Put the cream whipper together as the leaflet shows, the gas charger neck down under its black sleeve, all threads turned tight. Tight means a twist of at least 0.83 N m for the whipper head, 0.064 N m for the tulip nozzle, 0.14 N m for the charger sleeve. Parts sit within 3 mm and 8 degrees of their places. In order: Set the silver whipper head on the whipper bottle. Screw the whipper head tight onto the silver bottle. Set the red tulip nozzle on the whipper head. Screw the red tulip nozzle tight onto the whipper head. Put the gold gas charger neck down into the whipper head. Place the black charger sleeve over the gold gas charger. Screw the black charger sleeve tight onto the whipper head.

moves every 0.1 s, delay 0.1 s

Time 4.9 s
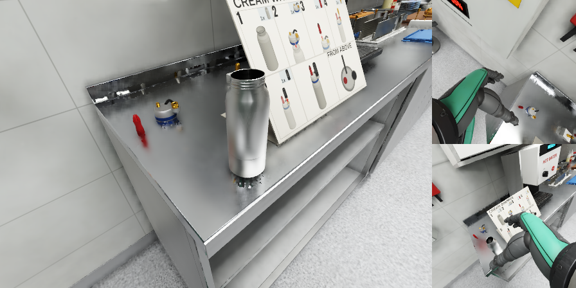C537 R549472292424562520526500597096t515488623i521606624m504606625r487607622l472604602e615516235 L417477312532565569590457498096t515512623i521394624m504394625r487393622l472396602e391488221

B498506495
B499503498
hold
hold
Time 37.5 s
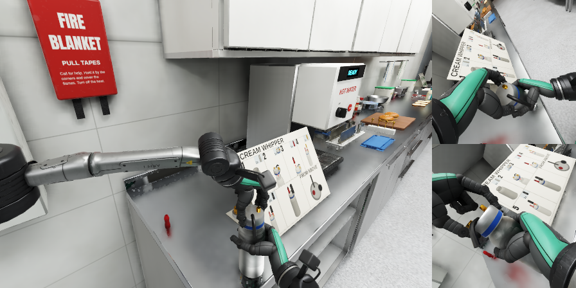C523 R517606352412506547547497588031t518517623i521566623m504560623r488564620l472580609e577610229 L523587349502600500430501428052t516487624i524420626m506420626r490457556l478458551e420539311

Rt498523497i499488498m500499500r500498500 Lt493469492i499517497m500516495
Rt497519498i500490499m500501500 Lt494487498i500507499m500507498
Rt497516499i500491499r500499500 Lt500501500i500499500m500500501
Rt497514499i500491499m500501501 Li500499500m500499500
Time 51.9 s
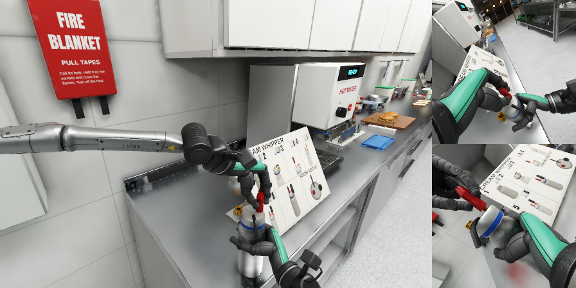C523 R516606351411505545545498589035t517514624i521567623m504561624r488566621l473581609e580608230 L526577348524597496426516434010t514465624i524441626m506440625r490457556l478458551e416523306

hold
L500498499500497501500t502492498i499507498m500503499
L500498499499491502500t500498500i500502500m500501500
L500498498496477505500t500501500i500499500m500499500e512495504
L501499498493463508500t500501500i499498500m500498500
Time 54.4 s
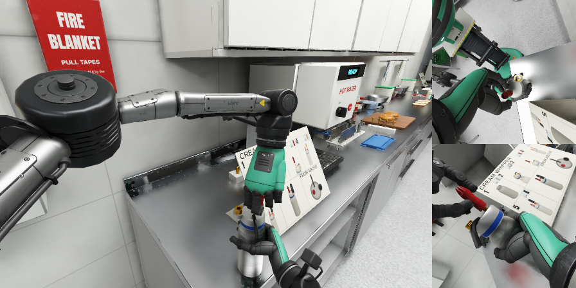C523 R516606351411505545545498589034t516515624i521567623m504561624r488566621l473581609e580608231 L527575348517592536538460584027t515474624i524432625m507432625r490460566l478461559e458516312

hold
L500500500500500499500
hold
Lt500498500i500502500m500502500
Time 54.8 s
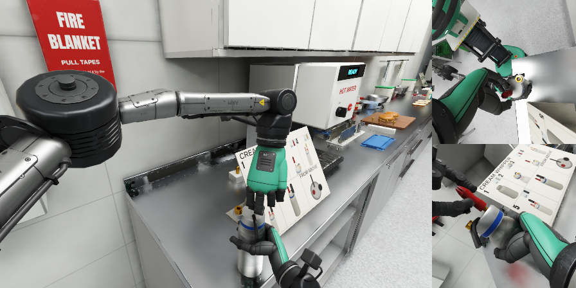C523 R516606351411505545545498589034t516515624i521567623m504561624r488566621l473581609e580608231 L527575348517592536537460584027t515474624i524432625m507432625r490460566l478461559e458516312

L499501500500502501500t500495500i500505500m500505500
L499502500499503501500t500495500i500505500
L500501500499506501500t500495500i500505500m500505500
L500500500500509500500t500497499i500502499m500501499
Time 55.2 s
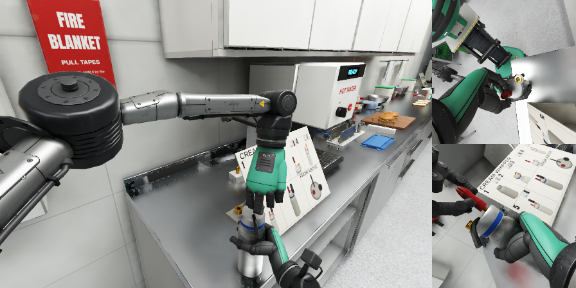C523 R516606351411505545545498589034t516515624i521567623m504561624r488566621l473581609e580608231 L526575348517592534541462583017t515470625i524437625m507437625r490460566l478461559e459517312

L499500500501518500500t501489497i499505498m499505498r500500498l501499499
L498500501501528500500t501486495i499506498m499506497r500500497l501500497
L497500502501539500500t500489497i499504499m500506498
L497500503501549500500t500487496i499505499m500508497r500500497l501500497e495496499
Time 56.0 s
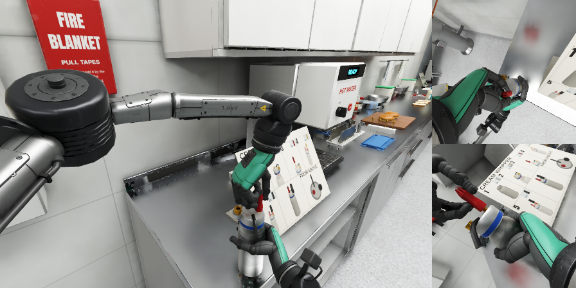C523 R516606351411506545545498589034t516515624i521567623m504561624r488566621l473582609e580608231 L526575348538592500592462499013t516467624i523440624m506438625r490460561l479460554e456516312

L501500503502554500500r500499497l500500498e487497500
Ri500494500r499500500l500497501 L502500502501554500500l500499498
L503501502501554500500t498489497r500499498
L503501502501554499500t498490497i500503499m500506498r500499498l500499499
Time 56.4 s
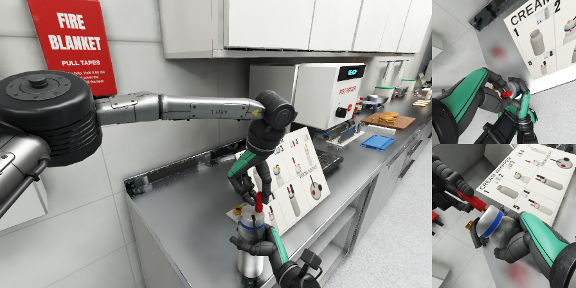C523 R517606352411506545545498589035t516515624i521569624m504561624r488566621l473582609e580608231 L527576349522593471555464425013t516467624i523440625m506438625r490459557l479460552e449517313

Ri499491499l501498500 L503500501501554499500t498488496i500504498m500506497l500499499e486506502
L503500500501554500500t499487496m500507497r499499499
L503500499501554500500t499485495i499505498m500509496r499498499
L503500499501554499500t499484495i499506499e493509503
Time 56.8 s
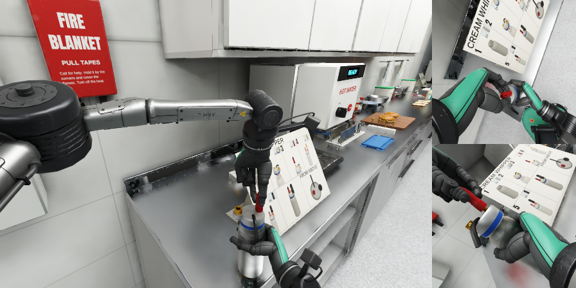C523 R516606351411506545545498589035t516515624i521569625m504561624r487566621l473581609e580608231 L527576349494593465484464408013t515467624i524441624m506438625r490458556l478459551e444520313

L503500499500555499500t499483494m500510496
L503499498500552500500
L501499499501533500500t499484495
L500499499500513499500t499490497i499502499m500507498
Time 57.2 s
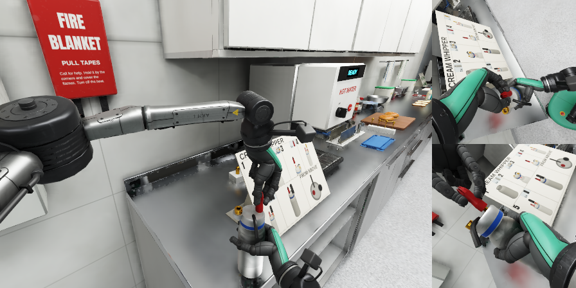C523 R517606351411506545545498589035t517515624i521569625m504561624r487566621l473581609e580608231 L527576348472593476431464438012t515467624i524441625m506438625r490457556l478459551e444523314

Lt499492498
L500500500t499493498i499501499m500506498
L500500500500499501500t499494498m500505498
L500500500500496501500t500497499i500501500m500501499
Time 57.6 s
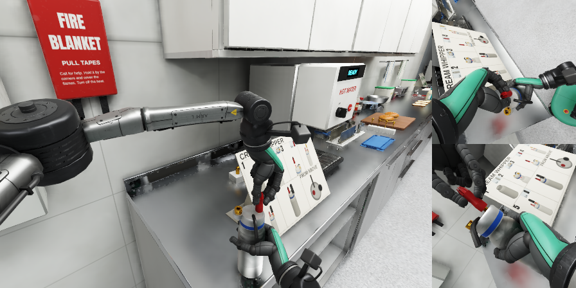C523 R516606352411506545545498589035t517515624i521569625m504561624r487566621l473581609e580608231 L527576349472593478427464441013t515468624i523440624m506438625r490457556l478459551e443525315

L499500501500491500500t500499500i501500500m500499500
L498500501499475500500t500501500i500499500m500498500
L497500502498458501500t500501500i500498500m500497500e503489497
L497500502498451501500t501502499i500497500m500497500
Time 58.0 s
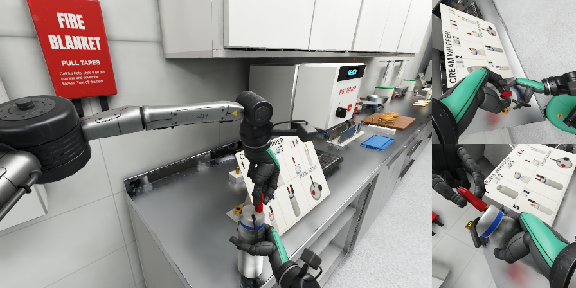C523 R516606352411505545545498589035t516515624i521569625m504561624r487566621l473581609e580608231 L527576349479593470446464424016t514469624i524439625m506437625r490457556l478459551e443523314

L497499501499449501500t501504499i500495500m500496500
L497499500499448501500t501504500
L497500500499449501500r500501501l500500501
L496500500499449500500i500498500r500502504l500501504e512492498
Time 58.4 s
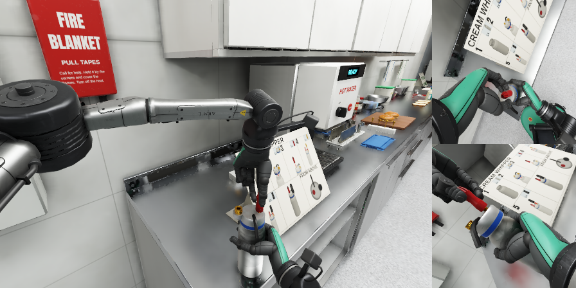C523 R516606351411505545545498589035t516515624i521569625m504561624r487566621l473581609e580608231 L527576349509593464523463410025t515473624i524434625m506433625r490457556l478459551e447518313

Rt498511499i500491498r500499500 L497500499499449500500r500501503l501503504e511492497
L497500498498448500500i500499501r500502506l501502505
L498500497498448500500i500499501r500500504l500500503
L498500497499449501500r500500504l500500503
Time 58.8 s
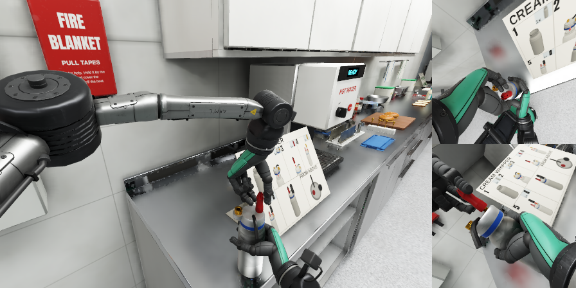C523 R516606351411505545545498589035t516515623i521568624m504561624r487566621l473581609e580608231 L526576349532592477574461445026t515474624i524433625m506432625r490459561l478461556e450516312

L499500497499449501500r500500502l500500503
L500500496499449500500r500500502l501501502
L500499496500449500500r500500502l501500502
L501499497500449501500r500500502e510499498
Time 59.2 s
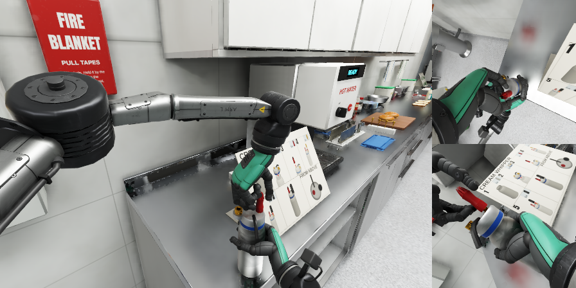C523 R516606351411505545545498589035t516515623i521568624m504561624r487566621l473581609e580608231 L526576348538592510589461521027t515474624i524432626m506432625r490459565l479461559e456517312

L501500497499448501500r500501501
Rt500511500l500498500 L502499497499448500500
L502499498499451500500
L501499499499468500500
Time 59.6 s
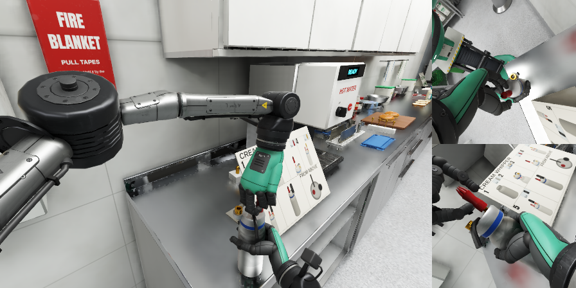C523 R516606351411505545545498589035t516514624i521568624m504561624r487566621l473581609e580608231 L527575348524592531556461573027t515474624i524432626m506432625r490460566l479461560e459517312

Rl500497501 L500500500500488500500
L500500500
hold
Ri500493499l500498500 Lt500499500i500503500m500502500
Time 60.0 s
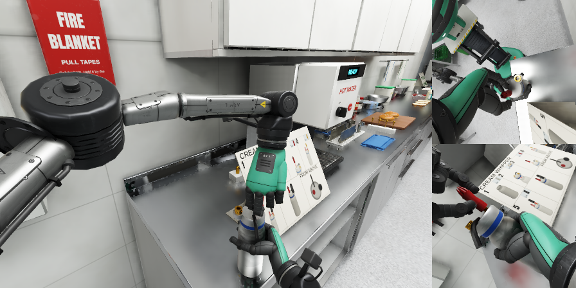C523 R516606351411505545545498589036t516514624i521568624m504561624r487566621l472581609e580608231 L527576348517592535541461582027t515474624i524432626m506432625r490460566l479461560e459517312

L499499500500502500500t500496500i500505500m500505500
L499499500500504500500i500506500
L499500500500506500500t500496500i500505500m500505500
L499500500500509500500t500497500
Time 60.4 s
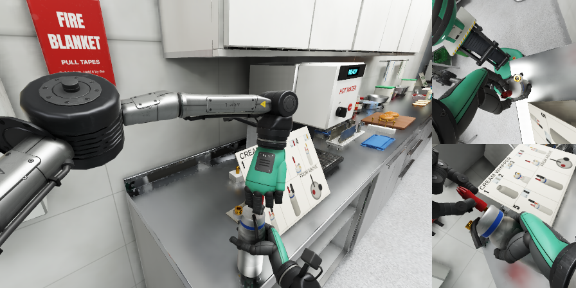C523 R516606351411505545545498589036t516514624i521568624m504561624r487566621l472581609e580608231 L527575348519592534545461580017t515470624i524438626m506437625r490460566l479461560e459517312

L499500500500518500500t500497500
L498500501500528500500t500494498i499504498m500503498l500500499
L498500502501539500500t501486496i499508497m500507497r500500497l500500497e498496499
L498500503501548500500t501484494i499509496m500508496l501500497
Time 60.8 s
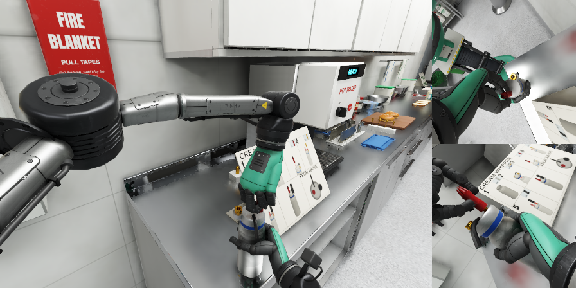C523 R516606351411505545545498589036t516514624i521568624m504561624r487566621l472581609e580608231 L526576348531592524574461555014t515468624i523440625m506439625r490460565l478461559e458517312

L498500503501553500500i499508498r500500497
L499500503501554500500t501484495i498508498m500509497r500500497l501499497
L500499503502554500500i498508498m500509497
L501500503502554499500r500500497e487497500
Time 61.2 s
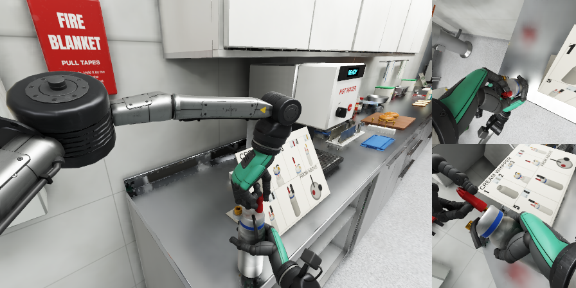C523 R516606352411505545545498589036t516514624i521568624m504561624r487566621l472581609e580608231 L526576348538593499592462494013t516468624i524441625m506439625r490460562l479460556e456516312

L502500503501554499500t500485495i499507497m500508496r500499497l500500498
L502500503501554500500t500488496i499506498m500506497l500500498
L503500502501554500500t500489497i499505499m500505498r500499497l500500498
L503500501501554499500t500490497l500499498e486503501
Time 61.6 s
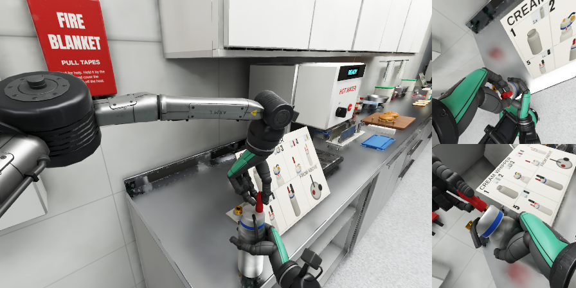C523 R517606351411506545545498589036t516514624i521568624m504561624r487566621l472581609e580608231 L526576349524593472559463428013t516468624i524441625m506439625r490459558l479460553e450516312

L503500501501554499500r500499498
L503500500501554500500t499491497i499505498
L503499499501554500500t499492498i499504498r500499499l500499499
Rr500499500l501497500 L503499499501554499500t499493498m500504498r500498499
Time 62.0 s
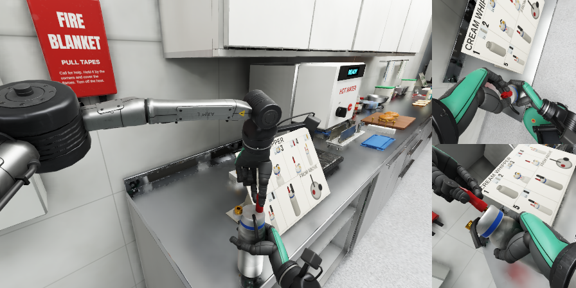C523 R516606351411506545545498589036t516514624i521568624m504561624r487566621l472581609e580608231 L527576349492593465479464409013t515468624i524441625m506439625r490458556l478459551e444520313

L503499498501554499500t500492498e496510503
L503499498501552500500t500491498m500505498
L502499498501534500500t500490497i499505499
Lm500506498
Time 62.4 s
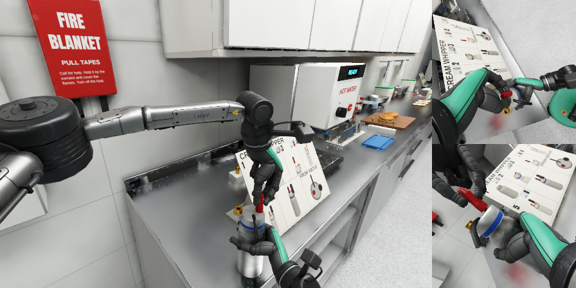C523 R516606351411505545545498589036t516514624i521568624m504561624r487566621l473580609e580608231 L527576348471593479426464443013t515468624i523441625m506439625r490457556l478458551e444524314

L499499500500502499500
L499499500t500491498m500505498
Rr500498500 Lt500492498i500504499
Lt500493498m500504498
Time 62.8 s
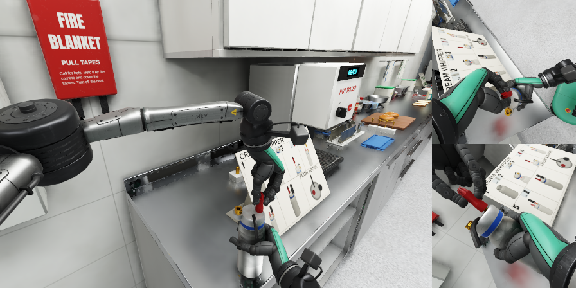C523 R516606351411505545545498589036t516514624i521568624m504561624r487566621l473580609e580608231 L527576349471594480425465444013t515468624i523441625m506439625r490457556l478458551e443525315

Lt499494498i500503499
Lt499495499i499502499m500503499r499500501
L500499499t499496499r499501501l501500501
Lt500495499
Lr500501501
Rr500498499 Ll500501501
hold
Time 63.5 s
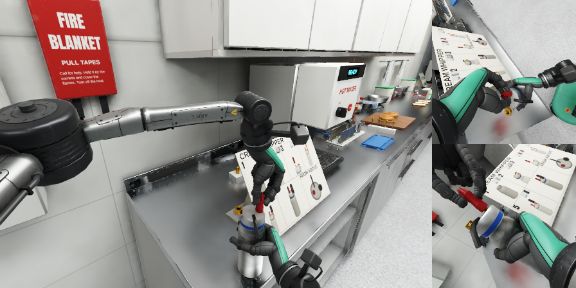C523 R516606351411505545545498589036t516514624i521568624m504561624r487565621l473580609e580608231 L527576348471594479425465444014t515469624i524440625m506439625r490458557l478458552e443524315

L500499500499498501500t500497499i500501499m500502499
L500499500499495501500t500499500i500501500m500501500l500499500
L499499501500484500500t500501500i500499500m500499500l500499499
L498499501499466500500t500502500i500498500m500498500
L497500502499453501500t500502500i500497500m500497500
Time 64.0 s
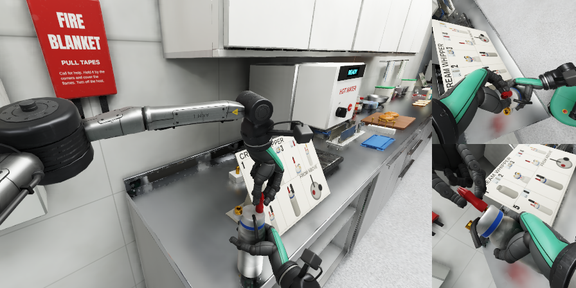C523 R516606351411505545545498589036t516514624i521568624m504561624r487565621l473580609e580608231 L527576348473593476432464436015t515470624i524440625m506438626r490458557l478458552e443524314

L497500501499449501500t500503500i500497500m500497500e506485496
L496500501499449501500t500503500i500494500m500495500r500500502l501501502
L496500500498449501500r500501504l500501503
L497500500498448501500l500501504
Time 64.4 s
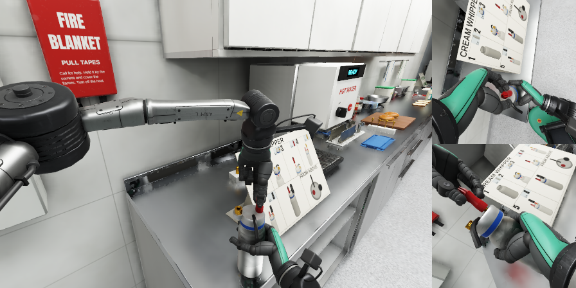C523 R516606351411505545545498589036t516514624i521568624m504561624r487565621l473580609e580608231 L527576349497593463492463407022t515473624i524436625m506435625r490458558l478459552e445519313

L497499500499448501500l500501502
L497500498499449500500r500500502l501502504
L497500497499449500500r500500502l501501504
L497500497499449500500r500500502
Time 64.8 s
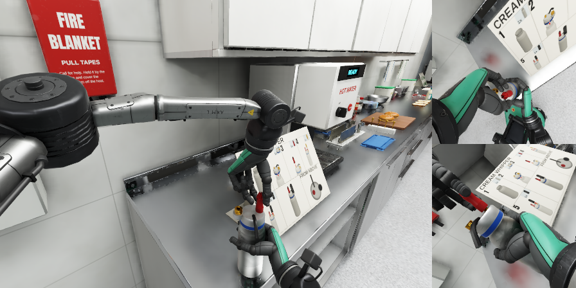C523 R516606351411505545545498589036t516514624i521568624m504561624r487565621l473580609e580608231 L526576348525592471559462429026t515474624i524432625m506432625r490459561l478460556e449517312

L498500497499448501500r500500502e513497498
Rl499497501 L499500497499448501500r500500502
L500499497499449500500
L500500497499449500500
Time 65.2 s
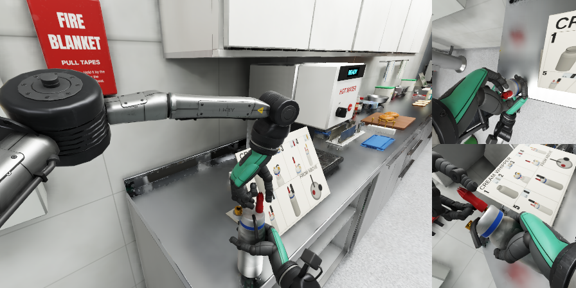C523 R516606351411505545545498589036t516514624i521568624m504561624r487565621l473580609e580608231 L526576348539592497592461491026t515474624i524432625m506432625r490459564l478461559e455516312

Rl501498500 L501500497499448501500r500501501
L502499497499448501500
L502499497499449500500e505498499
L502500498500459500500
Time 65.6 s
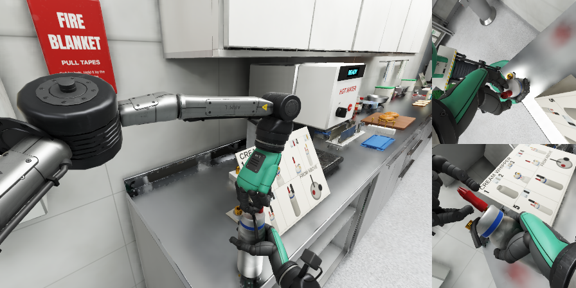C523 R516606351411505545545498589036t516514624i521568624m504561624r487565621l473580609e580608231 L527576348528592527565461565026t515474624i524432625m506432625r490460566l478461559e459517312

L501499499500479500500
L500500500500494500500
L499500500
hold
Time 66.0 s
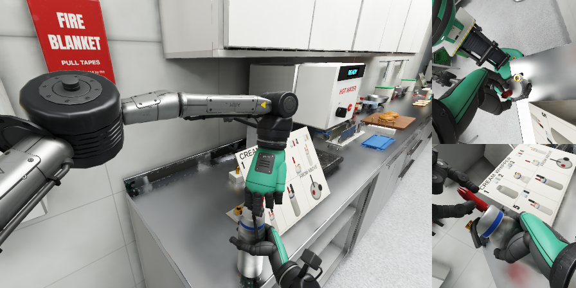C523 R516606351411505545545498589036t516514624i521568624m504561624r487565621l473580609e580608231 L527576348519592534544461581026t515474624i524432625m506432625r490460566l478461559e459516312

L499499500500501500500t500495500i500505500m500505500
L500500500500503500500
L500500500500505500500t500495500i500505500m500505500
L500500500500507500500t501498499i500501499m500502499
